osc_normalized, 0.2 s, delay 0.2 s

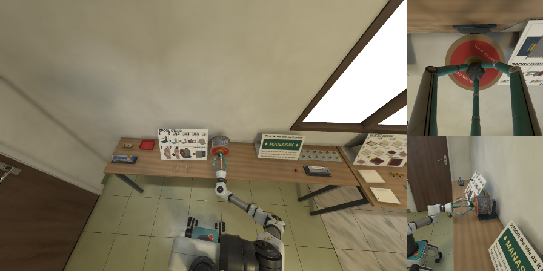R 644 -53 894, 100 9 -1, -7 85 51, 39, tips 0 -25 198, 24 11 199, -21 16 199. Base. Camera 68 4 1905, 60 9 -79, 14 -99 0

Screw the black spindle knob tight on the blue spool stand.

[0.000, 0.000, 0.000, 0.576, 0.050, -0.008, 0.72, 0.000, 0.000, 0.000, -0.003, 0.006, 0.000, -0.006, -0.007, 0.000, 0.000, 0.000, 0.000]
